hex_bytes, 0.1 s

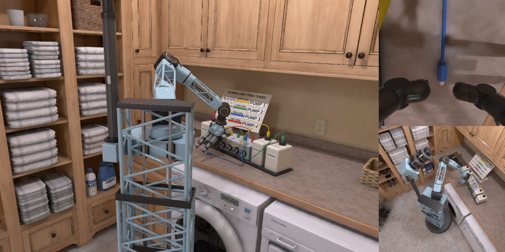R 169 647 1802, -23 97 13, -68 -6 -73, 26, tips 0 -26 158, 30 125 157, 0 23 160, -30 125 157. Base. Camera 1669, 1 27 96, 100 -2 0

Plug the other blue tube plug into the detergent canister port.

7FA80682A800800800D44800800800800800800800800800800800800800800800
